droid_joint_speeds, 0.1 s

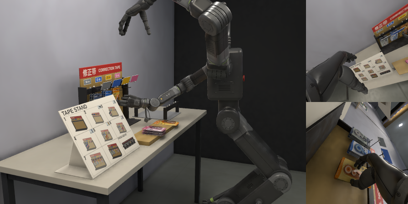R joints 57 36 -86 82 -81 -38 66, 650 -121 149, 99 -15 4, 13 96 25, 41, tips 15 18 125, 24 74 126, 7 73 125, -10 42 56, -22 42 51. L joints 8 127 32 94 121 -83 22, 370 365 567, 0 0 -100, -100 0 0, 96, tips 15 12 123, 21 -106 124, 4 -106 125, -13 -107 122, -28 -104 102. Torso joints 290. Base. Camera -78 1749 542, 26 -95 -19, -97 -26 -1

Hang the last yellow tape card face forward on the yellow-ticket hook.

[0.00, 0.00, 0.00, 0.00, 0.00, 0.00, 0.00, 0.51, 0.000, 0.011, 0.000, 0.000, 0.000, 0.000, 0.000, 0.000, 0.000, 0.001, -0.005, 0.015, 0.000, 0.000, 0.000, 0.00, 0.00, 0.00, 0.00, 0.00, 0.00, 0.00, 0.00, 0.000, 0.000, 0.000, 0.000, 0.000, 0.000, 0.000, 0.000, 0.000, 0.000, 0.000, 0.000, 0.000, 0.000, 0.000, 0.000, 0.000, 0.000, 0.00]
